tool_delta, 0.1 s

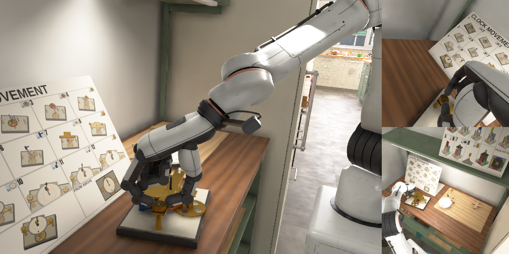R -39 326 540, -7 100 -2, -99 -7 -11, 8, tips 21 46 154, 25 86 156, 9 64 89, -14 61 80, -31 59 72. Camera 390, 2 29 96, 100 -7 0

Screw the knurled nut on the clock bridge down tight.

R501496504501497525492t508514494i501486495m500500500r500500500l501500500
